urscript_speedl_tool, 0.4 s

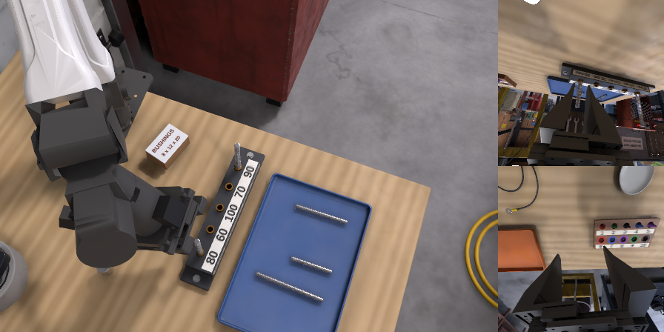R -70 606 -235, -6 100 2, 21 -1 98, 75. L -102 668 201, 56 82 -15, 27 -1 96, 22. Camera 723, 0 90 43, 100 0 0

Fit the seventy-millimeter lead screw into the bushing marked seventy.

speedl(in_tool([0.000, 0.000, 0.000, 0.00, 0.00, 0.00]), a=5) # right
rq_move(0) # right
speedl(in_tool([-0.041, 0.005, 0.061, 0.00, 0.01, -0.01]), a=5) # left
rq_move(181) # left
